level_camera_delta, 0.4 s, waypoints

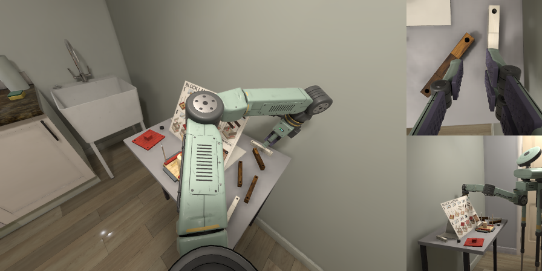R 293 430 475, -23 94 24, 75 1 66, 25. Base. Head 9 39. Camera 1339, 0 63 77, 100 0 0

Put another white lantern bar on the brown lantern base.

R508518531501501500500 B500500500
